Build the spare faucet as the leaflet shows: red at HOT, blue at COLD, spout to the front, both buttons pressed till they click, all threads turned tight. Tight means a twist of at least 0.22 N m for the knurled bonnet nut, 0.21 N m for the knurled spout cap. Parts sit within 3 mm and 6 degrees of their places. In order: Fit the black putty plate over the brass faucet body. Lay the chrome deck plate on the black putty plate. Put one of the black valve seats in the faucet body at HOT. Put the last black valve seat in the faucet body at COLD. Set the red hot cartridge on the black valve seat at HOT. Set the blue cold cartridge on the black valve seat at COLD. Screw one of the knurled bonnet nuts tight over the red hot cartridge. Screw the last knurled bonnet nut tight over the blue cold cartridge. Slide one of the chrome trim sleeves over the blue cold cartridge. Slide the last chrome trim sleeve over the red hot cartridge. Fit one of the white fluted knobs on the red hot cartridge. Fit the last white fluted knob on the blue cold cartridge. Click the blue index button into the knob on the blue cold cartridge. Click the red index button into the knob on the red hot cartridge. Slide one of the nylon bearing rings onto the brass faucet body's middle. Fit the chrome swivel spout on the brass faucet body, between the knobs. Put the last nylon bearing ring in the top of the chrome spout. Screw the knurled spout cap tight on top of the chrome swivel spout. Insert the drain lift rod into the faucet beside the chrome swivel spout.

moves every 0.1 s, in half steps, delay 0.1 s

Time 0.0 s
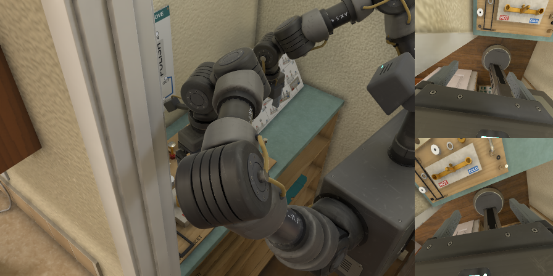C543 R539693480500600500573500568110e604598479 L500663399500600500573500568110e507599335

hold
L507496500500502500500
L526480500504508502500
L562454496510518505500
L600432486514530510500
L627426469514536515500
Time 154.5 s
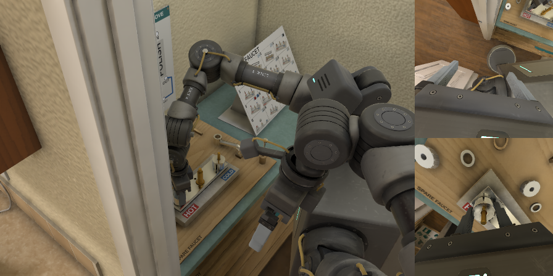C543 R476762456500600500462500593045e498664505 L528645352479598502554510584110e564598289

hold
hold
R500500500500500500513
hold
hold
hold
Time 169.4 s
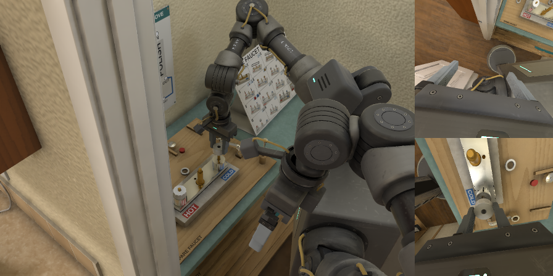C543 R509747496500600500421500562040e533649544 L528645352479598502554510584110e564598289

R500508500
R500506498
R500506498
R500510500
R500512500
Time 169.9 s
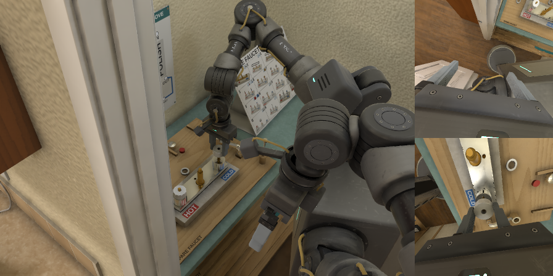C543 R509749496500600500421500562040e532650544 L528645352479598502554510584110e564598289

R500512500
R500512500
R500512500
R500512500
R500512500
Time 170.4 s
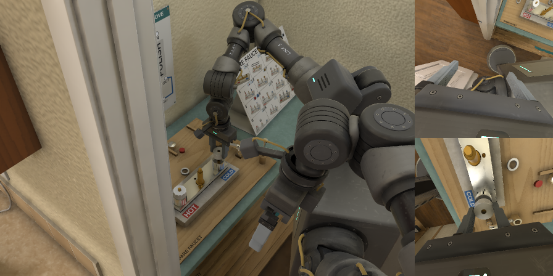C543 R509752496500600500421500562040e531653544 L528645352479598502554510584110e564598289

R500512500
R500512500
R500510500
R500508500
R500506500e498514500
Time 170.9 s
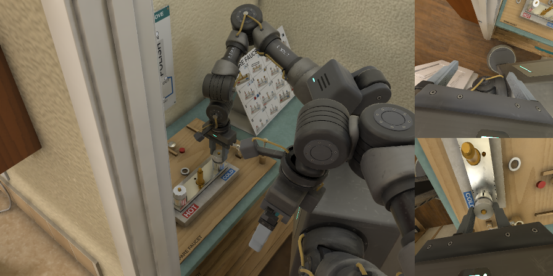C543 R509755496500600500421500562040e530655544 L528645352479598502554510584110e564598289

R500506500e502520506
Re502518504
R500502500
hold
hold
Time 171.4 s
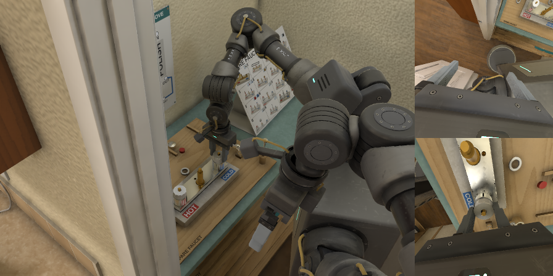C543 R509756496500600500421500562040e531658545 L528645352479598502554510583110e564598289

R500502500500500500513
hold
hold
hold
hold
hold
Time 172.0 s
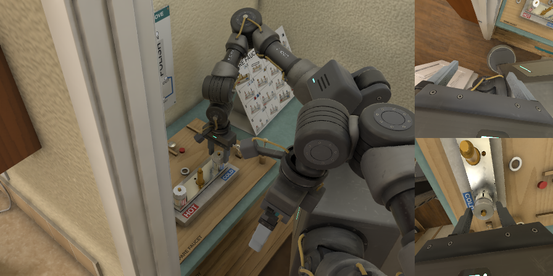C543 R508756496500600500421500562053e531658545 L528646352479598502554510584110e564598289

R500480500
R494460498
R468446490498500502497
R439446483
R409454481496500504497
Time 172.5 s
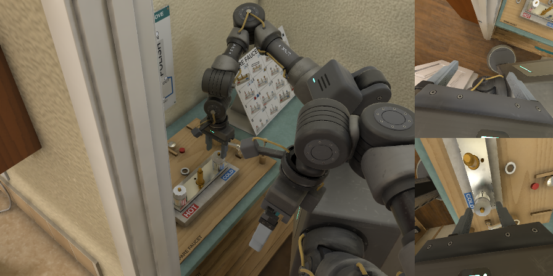C543 R505748495499600499421500562050e532654544 L528645352479598502554510584110e564598289

R393464484494500506497e470478468
R386474494492500506500e470484468
R384478500492500506500e468492468
R384482500492500508500
R384486498492500508496
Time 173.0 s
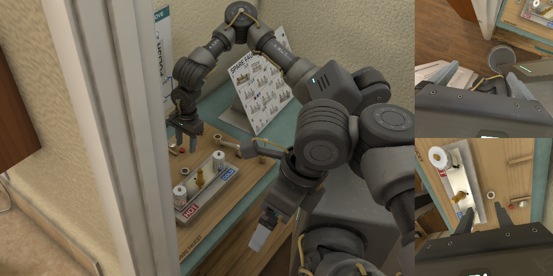C543 R478741492496600493421501562047e524649537 L528646352479598502554510583110e564598289

R384492490492500508500
R383496480491500510500
R388500464491500510500
R392504450491500510500e445514433
R403512433490500509500
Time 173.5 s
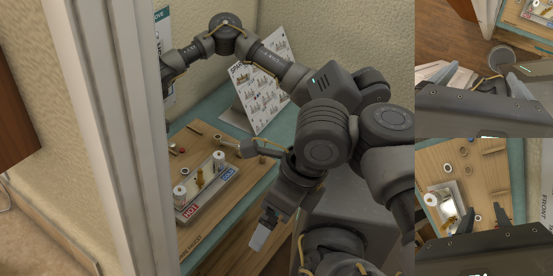C543 R449739488489598486421501562043e512652525 L528645352479598502554510584110e565598289

R414518421490500509500
R426526410490500509500
R437532407491500510500
R445542405492502508500
R451552405494502508500
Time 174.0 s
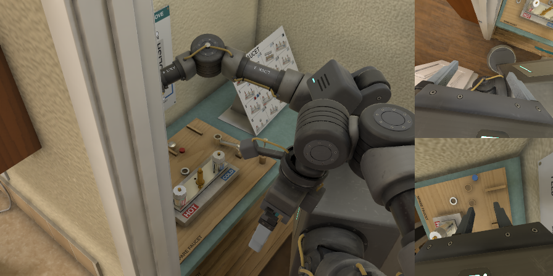C543 R430744467483596477421500561043e500660507 L528646352479598502554510584110e564598289

R457564410494500506500
R466574420494500506500
R477580439494500506500
R486580459494500506500e492554468
R493568480e495546478
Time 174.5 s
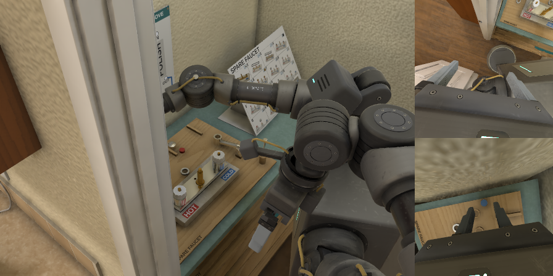C543 R421761448479594472421500561043e492675490 L528646352479598502554510584110e564598289

R499554490
R500530496
R500510500500502502500
R500502500
hold
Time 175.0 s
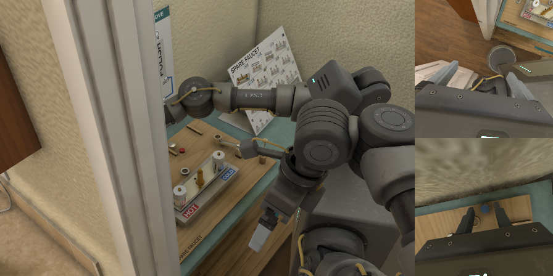C543 R420770446477593471421500562043e492682486 L528646352479598502554510584110e564598289

hold
R500508500
R502518500
R502528500
R502530502
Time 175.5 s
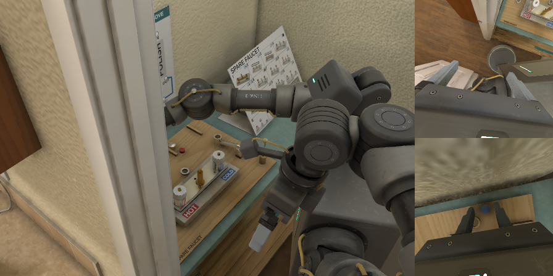C543 R420772446477593471421500562043e492683486 L528646352479598502554510584110e564598289

R500526502
R500520500
hold
hold
hold
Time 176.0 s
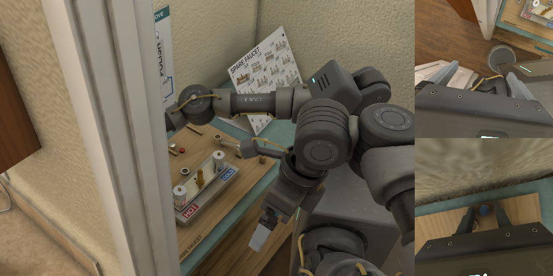C543 R420777446477593471421500562043e492688484 L528646352479598502554510584110e564598289

R500500500498500500470
hold
R500500500500500500500
hold
hold
hold
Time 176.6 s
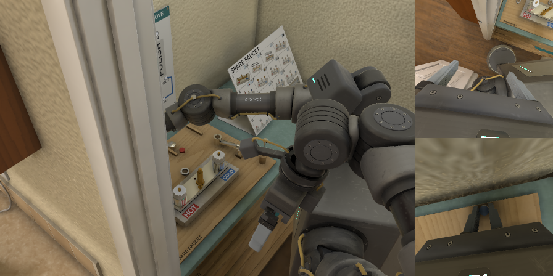C543 R420777446477593471421500562021e492688484 L528646352479598502554510584110e564598289

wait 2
R502482500
R506460502
R517436511
R535428522
R556426531e525434589
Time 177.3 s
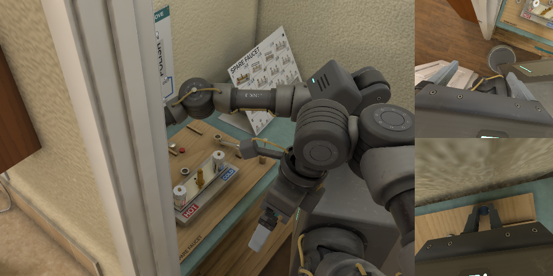C543 R422771447477593471422500562021e492683489 L528646352479598502554510584110e564598289

R572432540e533434596
R584440548e543444602
R588450551
R592458551
R594462551
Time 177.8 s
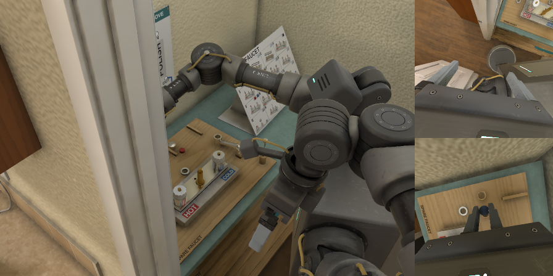C543 R439754457476593471422499562021e501668513 L528646352479598502554510584110e564598289

R595468553
R595472553e566476579
R597476555e570478576
R597478555e574480572
R599482555
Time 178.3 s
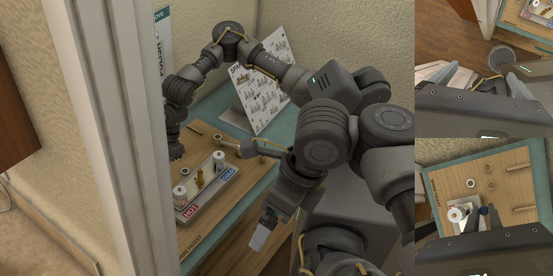C543 R462746469476593471422499562021e517662534 L528645352479598502554510584110e564598289

R599486555
R597488555
R597492555
R597496555
R595502553e598508547
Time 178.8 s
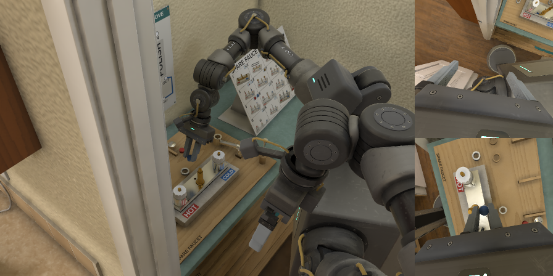C543 R486742483476593471422500562021e538661550 L528646352479598502554510584110e564598289

R586508546
R572514540
R553520529
R533524520
R516516509
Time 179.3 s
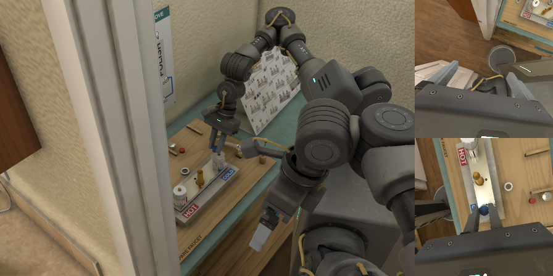C543 R506744494477593471422500562021e560665560 L528645352479598502554510584110e564598289

hold
R500500500
hold
hold
R500502500
R500506500
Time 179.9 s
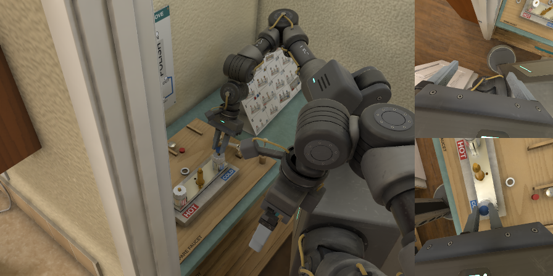C543 R508747495477593471422500562021e562667561 L528645352479598502554510584110e564598289

R500510500
R500508500
R502508500
R502506500
R500508500
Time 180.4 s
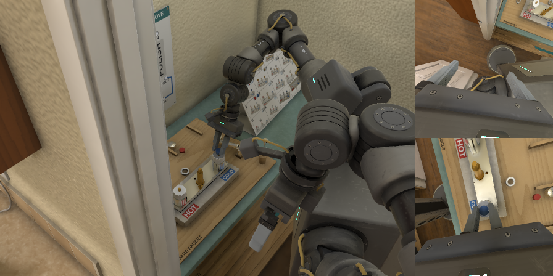C543 R508749495477593471422500562021e562668561 L528645352479598502554510584110e564598289

R500510500
R500512500
R500512500
R500510500
R500510500
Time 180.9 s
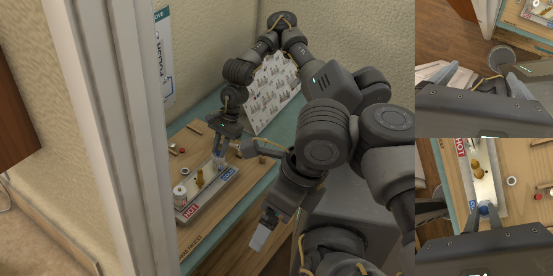C543 R508751495477593471421500562021e561669561 L528645352479598502554510584110e564598289

R500510500
hold
R498500500500500500500
hold
hold
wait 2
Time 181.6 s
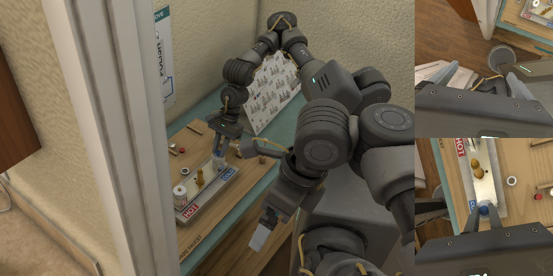C543 R508751495477593470421500562021e562669561 L528646352479598502554510584110e564598289

hold
R500500500500500500514
hold
hold
hold
hold
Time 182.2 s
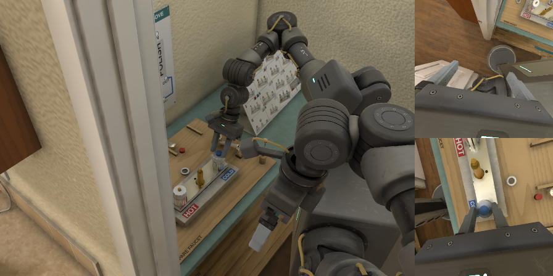C543 R508751495477593471421500562035e562669561 L528645352479598502554510584110e564598289

hold
R496482504502502498500
R487466511502504496503
R462464530502512492500
R439478551505522486506
R421498566509532480500
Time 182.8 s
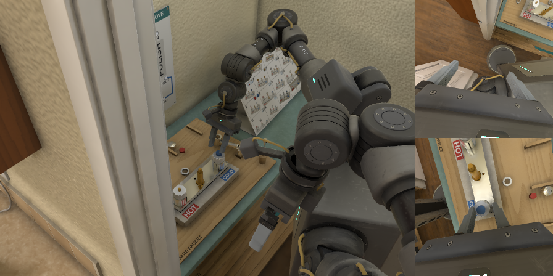C543 R505746498478594472424501565038e561666560 L528645352479598502554510584110e564598289

R412512574511540477500e423478470
R412530574513544475500e410484461
R418542572515546477500e410492457
R429558564517546479500e408512453
R437570559517544481500
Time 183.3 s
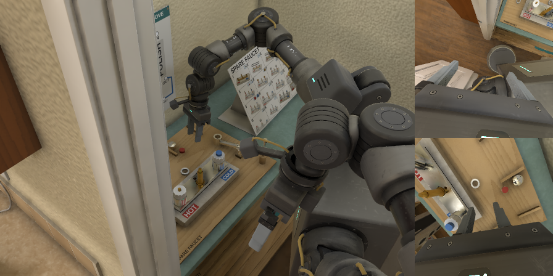C543 R484750515490599486450507586041e542662553 L528645352479598502554510584110e564598289

R454578546515536485500
R468580530512528491500
R485568517510520495500
R494552508508512496500
R500528502
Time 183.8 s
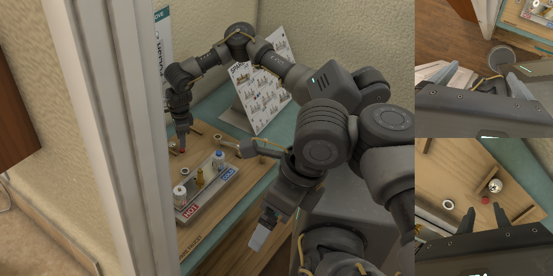C543 R474767525500600498477501597041e526671543 L528646352479598502554510584110e564598289

hold
R502502500
hold
hold
R500510502
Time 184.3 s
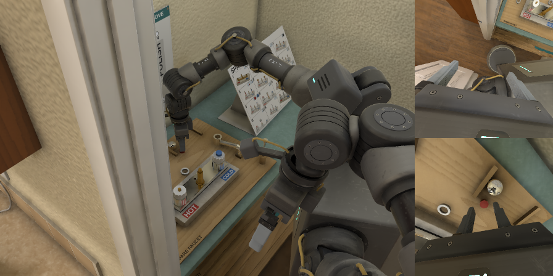C543 R474771525501600500479500598041e524673542 L528645352479598502554510584110e564598289

R500518502
R502528502
R500528500498500502500
R502526500
R500518500
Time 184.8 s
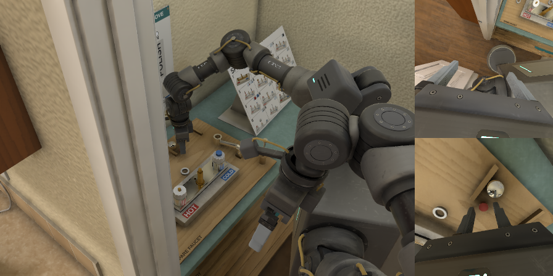C543 R474776525500600500479500598041e524676542 L528646352479598502554510584110e564598289

R500510500
hold
hold
R500500500500500500472
hold
hold
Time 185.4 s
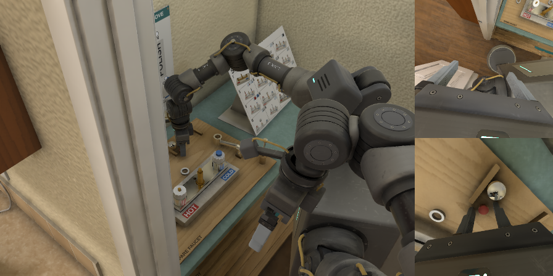C543 R474778525500600500479500598041e524678542 L528646352479598502554510584110e564598289

hold
hold
hold
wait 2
R500480498500500500490e500480500
R500458496
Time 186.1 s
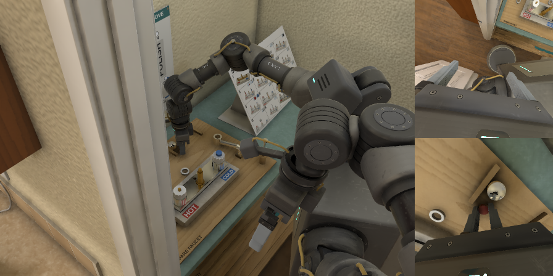C543 R474778526500600500479500598021e524678542 L528645352479598502554510584110e564598289

R501432482500498500500
R502420462500496500500
R503416438500494500500
R504424420500494498500
R503434406500492498500e473456471
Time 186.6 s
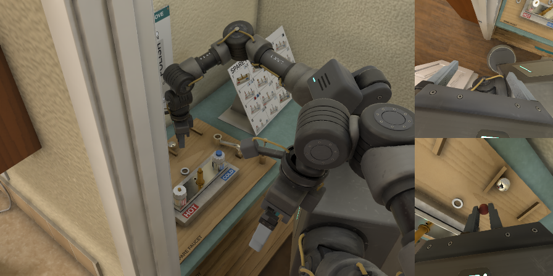C543 R474761517499600500476500597021e525668542 L528645352479598502554510584110e564597289

R503442398500492498500e466454460
R506452392500492498500e461448450
R506458388500492500500e459456446
R506466386498490500500e457466442
R504472386498490500500e455478438
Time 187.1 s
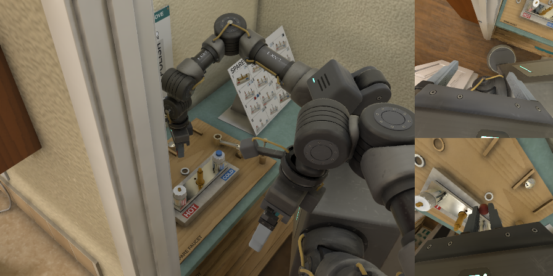C543 R475748491499600500470500595021e517656532 L528645352479598502554510584110e564598289

R506482386498492498500e453484432
R504488388500494500500
R505496398500494500500
R504504412
R503516436
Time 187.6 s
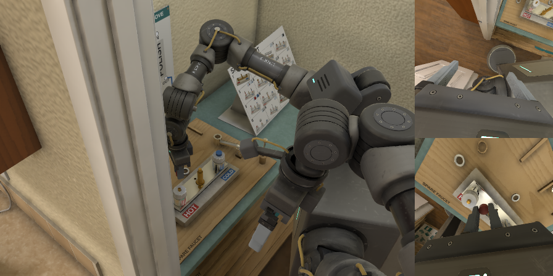C543 R477744464500600500464500593021e505653515 L528646352479598502554510584110e564598289

R500524460498498500500
R501518484
R500508496
hold
hold
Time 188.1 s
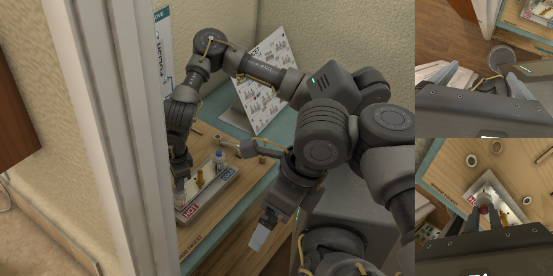C543 R477748456500600499463501593021e501656508 L528645352479598502554510584110e564598289

hold
R500502500
R500508500
R500510500
R500510500
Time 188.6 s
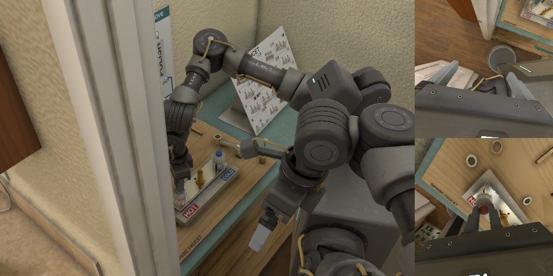C543 R477749456500600499463501593021e501656508 L528646352479598502554510584110e564598289

R500508500
R500508500
R500508500
R502510500
R502510500
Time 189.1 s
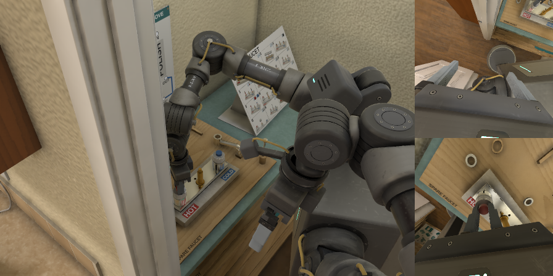C543 R477751456500600499463501593021e500658508 L528646352479598502554510584110e564598289

R500508500
R500510500
R500512500
hold
hold
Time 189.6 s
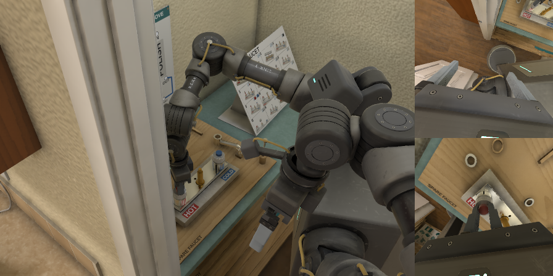C543 R477752456500600499463501593021e500659508 L528645352479598502554510584110e564598289

R500500500
hold
hold
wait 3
R500500502500500500514
hold
